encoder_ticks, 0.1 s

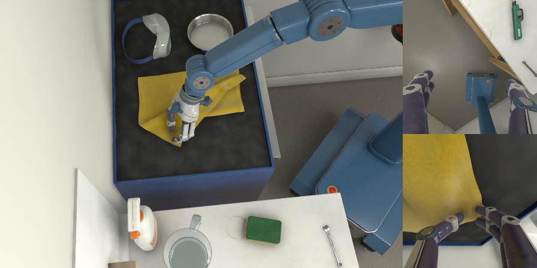R joints 103 40 40 10 -38 -118, 676 -615 81, 43 -6 -90, 31 94 9, 19, tips 0 -18 145, 12 17 147, -12 18 147. L joints 128 0 67 0 -60 90, 661 225 209, 0 0 -100, 0 -100 0, 126, tips 0 75 145, 12 -74 147, -12 -74 147. Torso joints 845. Camera 988 -267 1125, -31 -25 -92, -63 78 0
3222,2506,2505,2163,1616,702,19,0,-18,145,12,17,147,-12,18,147,3506,2048,2811,2048,1368,3073,126,0,75,145,12,-74,147,-12,-74,147,845

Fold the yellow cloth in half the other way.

3204,2504,2483,2177,1606,694,9,0,-13,146,12,11,147,-12,13,147,3503,2046,2807,2048,1365,3074,126,0,75,145,12,-74,147,-12,-74,147,845
